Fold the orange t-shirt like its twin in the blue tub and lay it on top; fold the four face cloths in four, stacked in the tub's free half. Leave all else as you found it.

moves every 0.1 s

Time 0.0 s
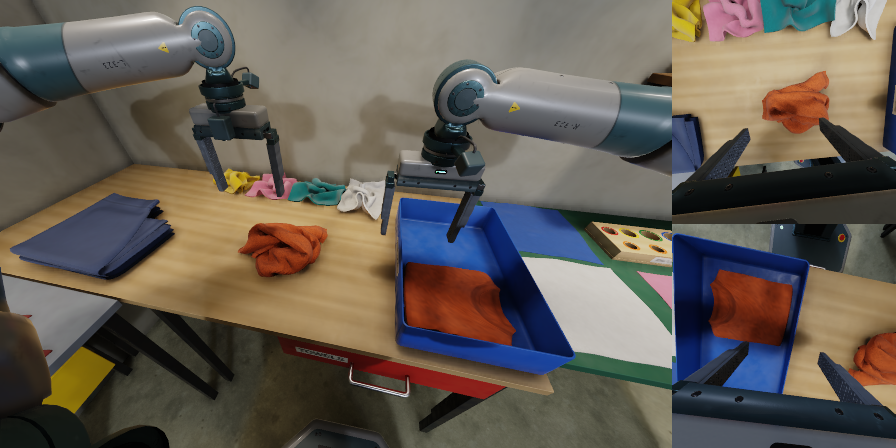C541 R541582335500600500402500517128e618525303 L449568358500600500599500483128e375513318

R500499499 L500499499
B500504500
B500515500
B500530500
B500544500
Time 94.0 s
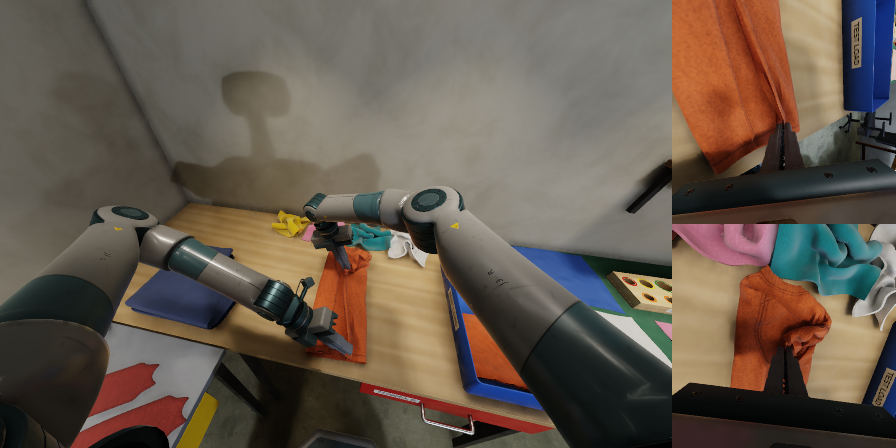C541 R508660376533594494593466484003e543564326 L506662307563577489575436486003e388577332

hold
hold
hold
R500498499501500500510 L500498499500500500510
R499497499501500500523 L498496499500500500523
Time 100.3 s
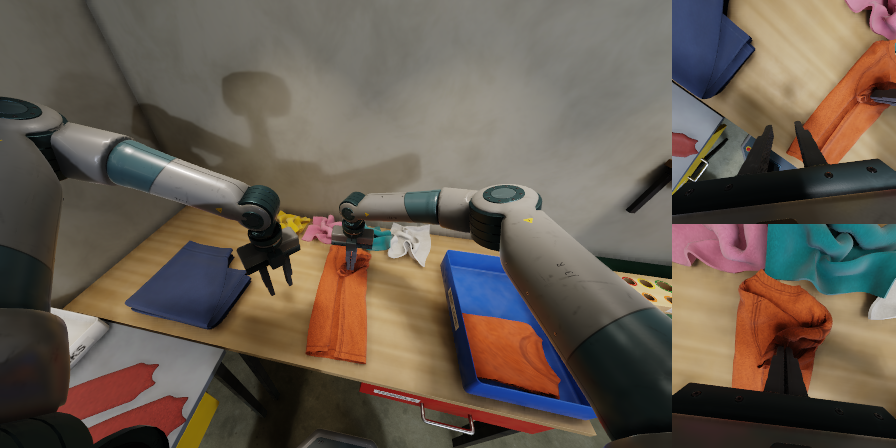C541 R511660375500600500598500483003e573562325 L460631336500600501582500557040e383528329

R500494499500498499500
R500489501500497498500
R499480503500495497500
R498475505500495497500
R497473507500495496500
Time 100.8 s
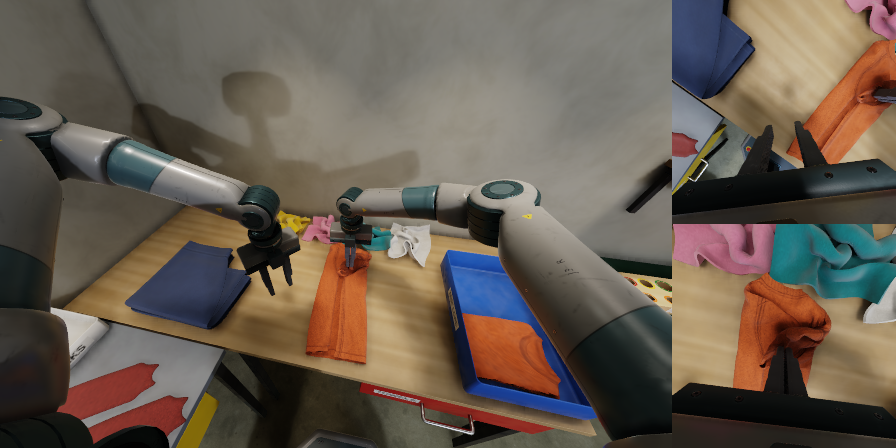C541 R510656376502600500599498487003e571559326 L460631336500600501582500557040e383528329

R496475508499495496500
R494481509499494495500
R492485512499493494500
R490490515499492494500
R488492517498493493500
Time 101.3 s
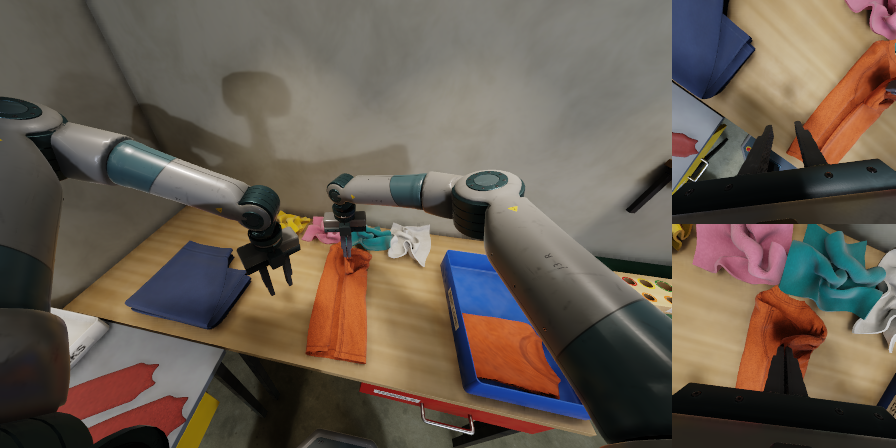C541 R507648381509600498599491495003e562556327 L460631336500600501582500557040e383528329

R487494517498493493500
R486496515499493493500
R486502513499494494500
R486509510499495494500
R486517509499496495500
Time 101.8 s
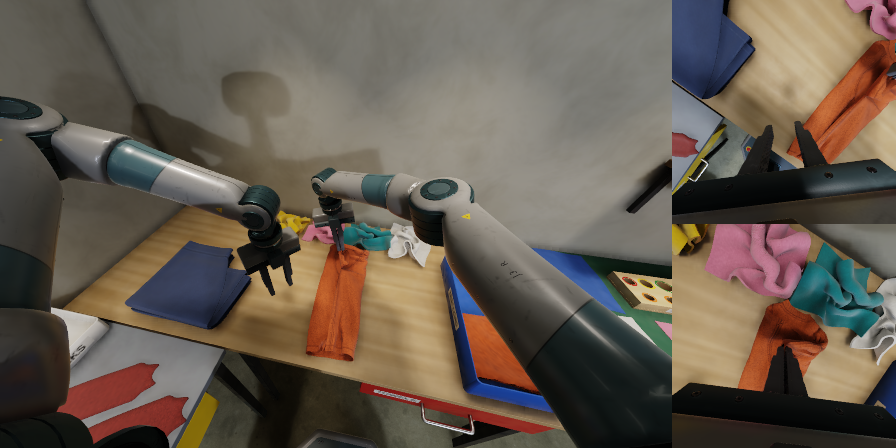C541 R502648388518598496598483504003e543560326 L460631336500600501582500557040e383528329

R486521508500496496500
R489518505501497497500
R494513502501498497500e461528484
R499506499
hold
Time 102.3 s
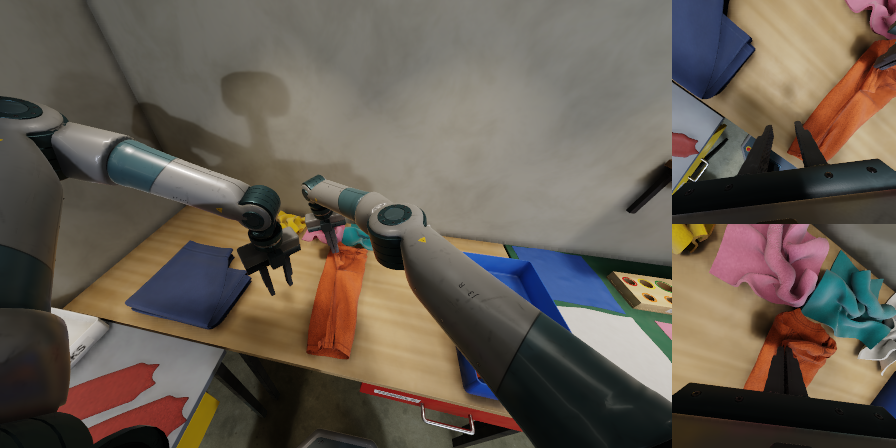C541 R498655391522597496597478508003e526570321 L460631336500600501582500557040e384528329

hold
R502499497
hold
hold
hold
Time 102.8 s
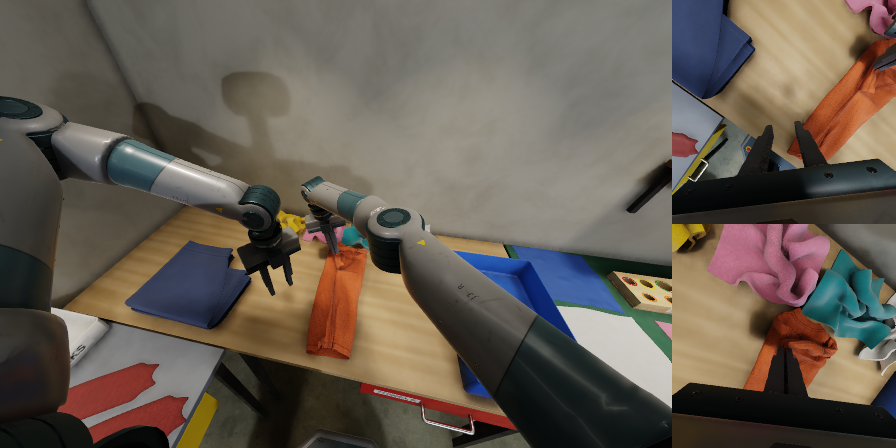C541 R498656390523597496597478508003e525571321 L460631336500600501582500557040e383528329

hold
R503498496500500501500
R505497494
R507497491500500502500
R510496487
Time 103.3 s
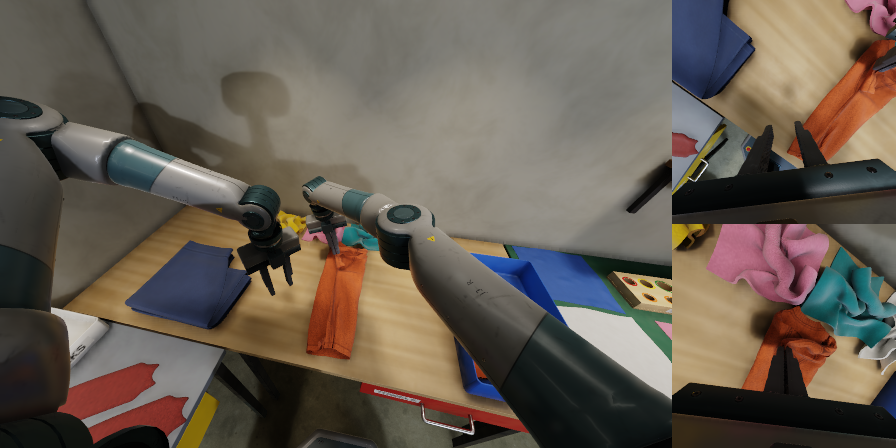C541 R499655389522598497597478508003e530570322 L460631336500600501582500557040e384528329

R512496485500500502500
R513495484500500502500
R512496484500500502500
R511497485
R509499486
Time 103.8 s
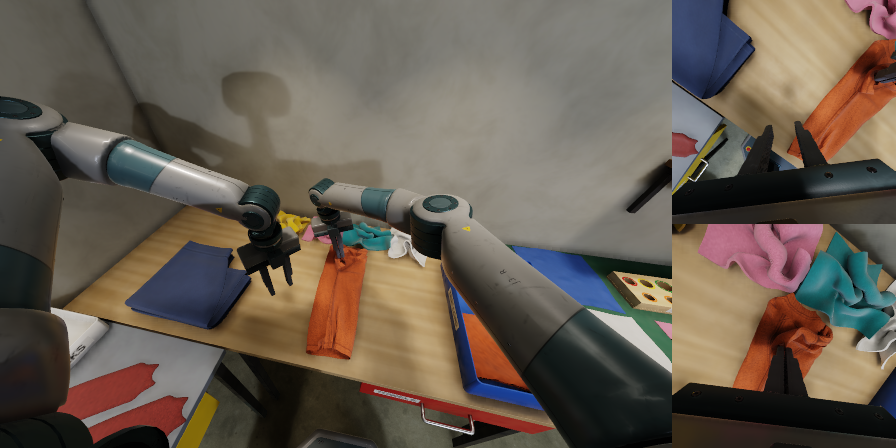C541 R503654384520598497598481508003e546567326 L460631336500600501582500557040e383528329

R508502488
R507505489
R506507490
R505508491
R504506493
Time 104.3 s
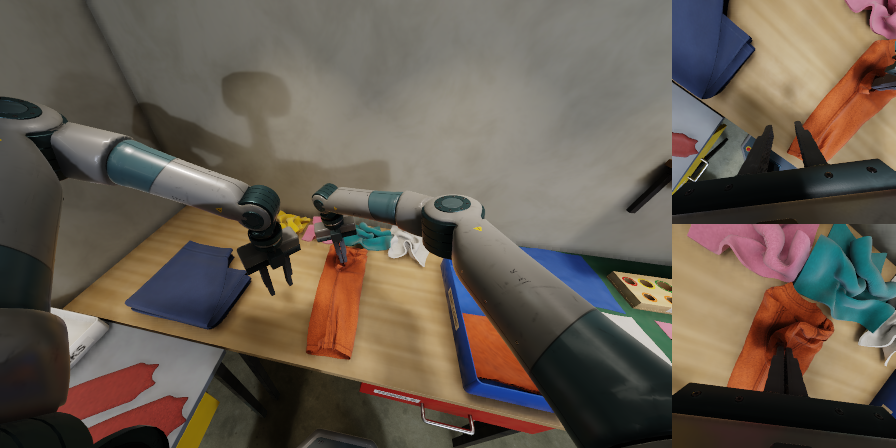C541 R505657380520598497598481508003e552568326 L460631336500600501582500557040e383528329

R503504495
hold
hold
hold
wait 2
L506501496500507500500
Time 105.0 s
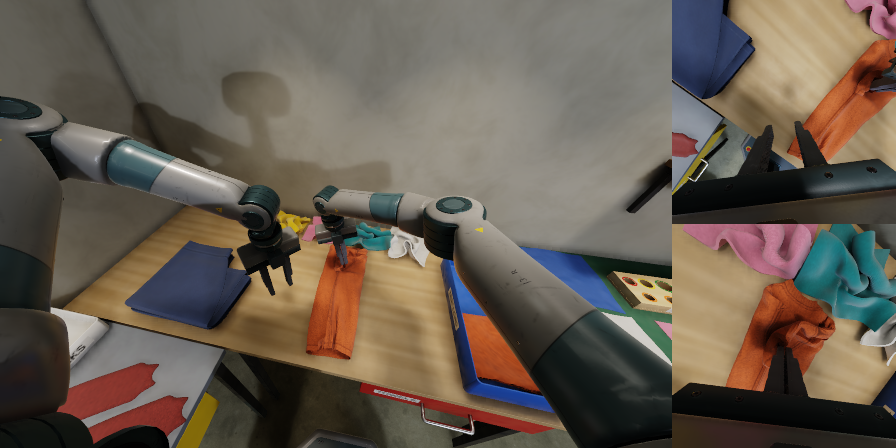C541 R505658380520598497598481508003e553568326 L460631336500600501582500557040e383528329

L512504493500514500500
L522510487500521500500
L531515482500523500497
L540519477500524500500e546511526
L546522473500523500500e555513528
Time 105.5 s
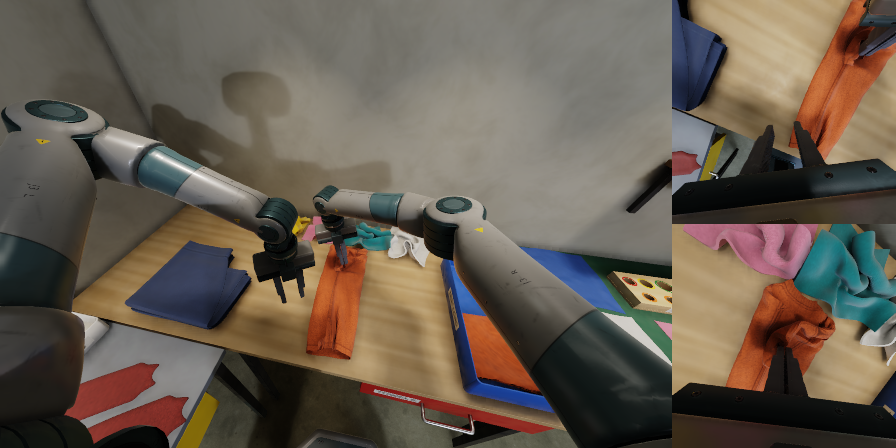C541 R506658380520598497598481508003e553569326 L470636330500600500595500532037e393531335

L550524472500524500500e561515528
L550525471500523500500e564519525
L548523473499524499500e561519520
L543521475499523499497
L534516480499524499500
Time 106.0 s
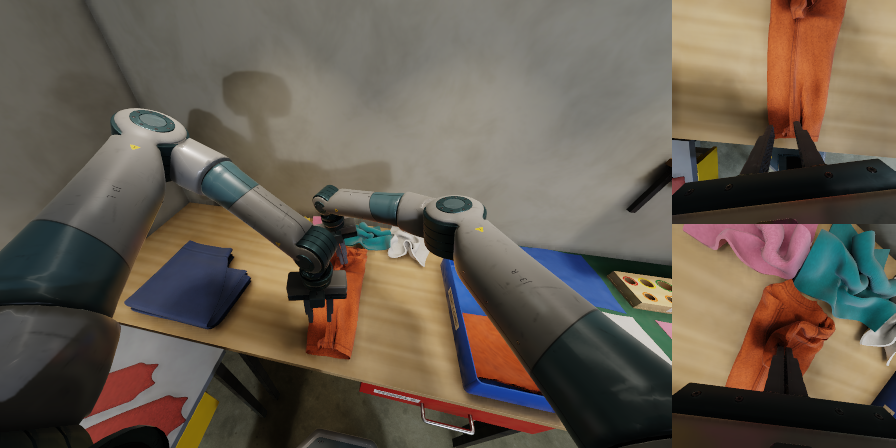C541 R505657380520598497598481508003e553568326 L488645320500600500600500500034e417536344

L525511485500522499500
L515506490500516500500
hold
hold
L501500499
hold
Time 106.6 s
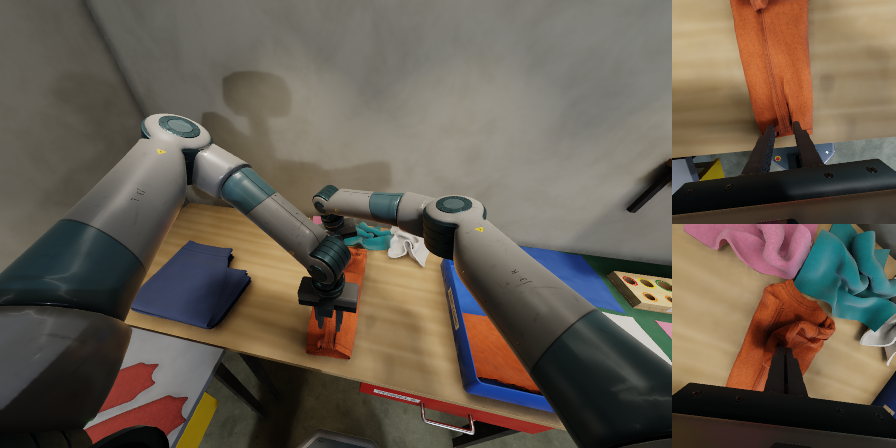C541 R505657380520598497598481508003e553568326 L493648317500600500599500483034e426539346

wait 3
L502503497
L505508494
L508516490
L511523487
L512527486
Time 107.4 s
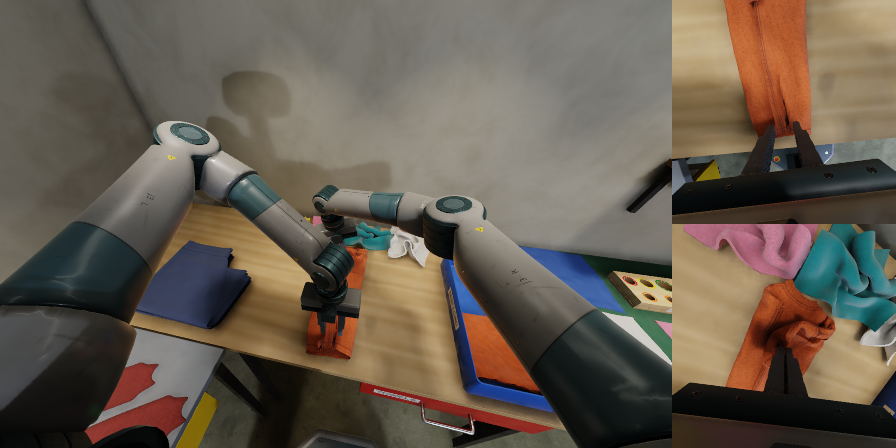C541 R505657380520598497598481508003e553568326 L495652315500600500599500483034e429543347

L513528485
L511524487
L509519490e513517502
L506511493
hold
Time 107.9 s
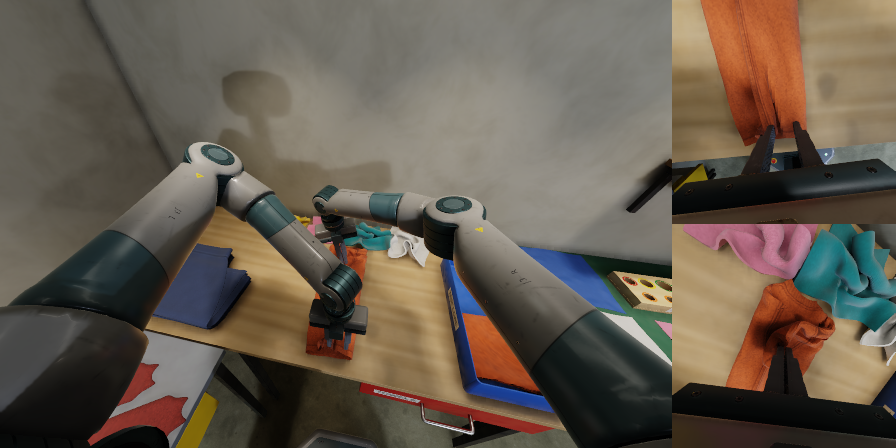C541 R505658380520598497598481508003e553568326 L499661311500600500599500483034e436552348

hold
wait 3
L500499499
L499499499
hold
hold
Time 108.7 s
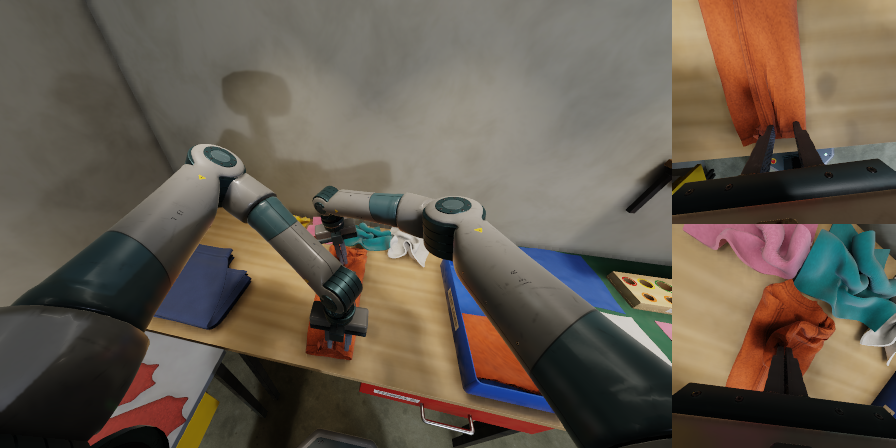C541 R505658380520598497598481508003e552569326 L499662310500600500599500483034e436553348

hold
hold
L501499499500500500490
hold
hold
hold
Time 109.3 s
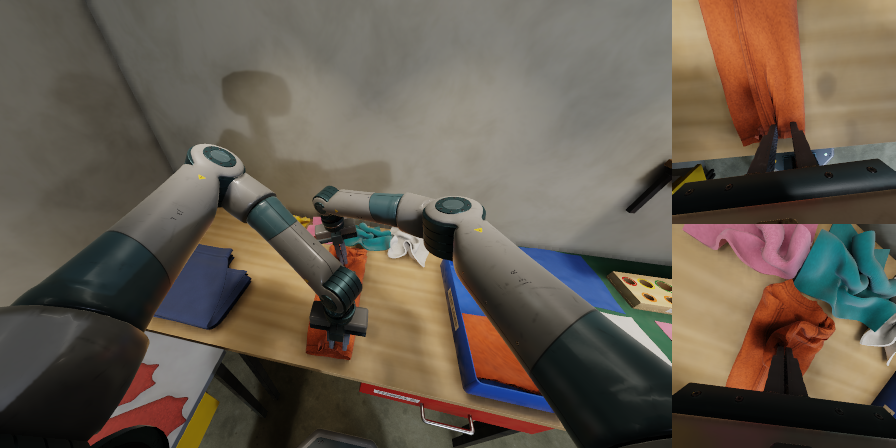C541 R505658380520598497598481508003e553569326 L499662310500600500599500483024e436553348

L501500499500500500490
L501500499501500500490
L501500499501500500497
hold
L501499499500500500500
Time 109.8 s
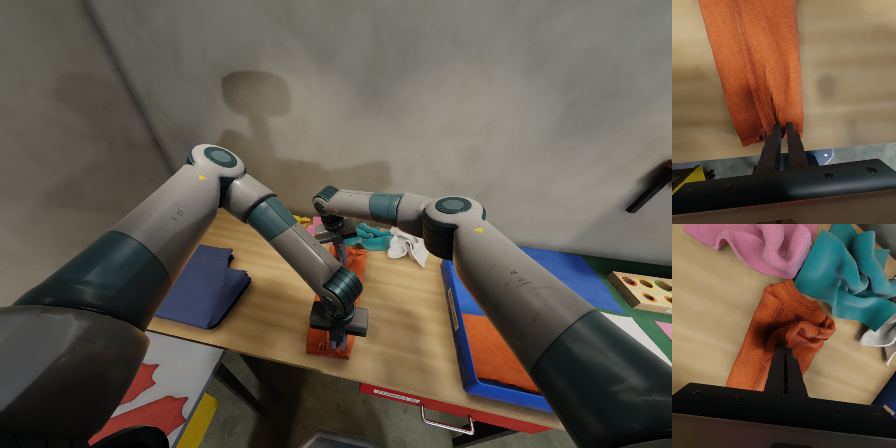C541 R505658380520598497598481508003e552569326 L499662310500600500599500483011e436553348

hold
L501499499500500500494
L501499499500500500494
hold
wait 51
R504496496501501503500 L502496498
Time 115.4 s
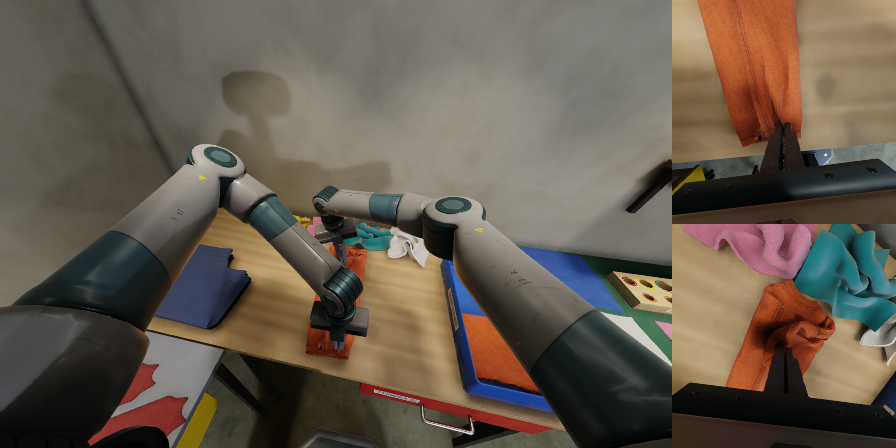C541 R505658380519598497598481508003e553569326 L499662310500600500599500483004e436553348

R507492494501503505500 L505493497
R513486490501504506500 L509488497
R517482486501505507500 L513484496
R519482483501505507500 L515484495
R520484481501505507500 L517486495
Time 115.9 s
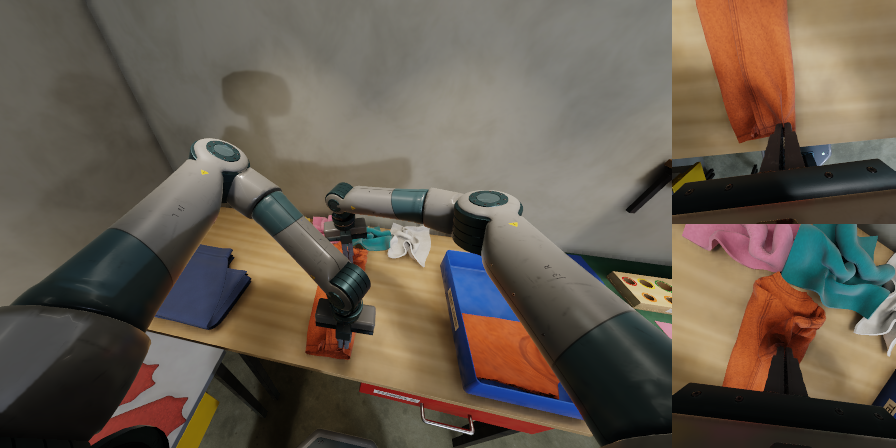C541 R510653376511599498599489502003e566565326 L503657309500600500599500483004e439550348

R520490480501505506500 L518491493
R519496479501505506500 L520496493
R517500478501505505500e537506492 L521499492
R516502477500505505500 L522501492e523501499
R513502480500505505500 L520500492e522502498
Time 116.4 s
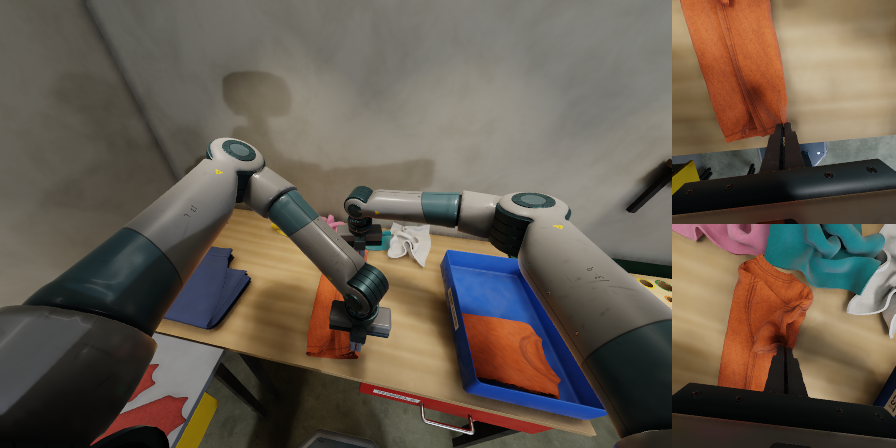C541 R517652367504600500600496495003e583565323 L511656307500600500599500483004e447550347

R510501484500505505500 L516500494
R506500489
R502500494500502502500 L504500497
hold
hold
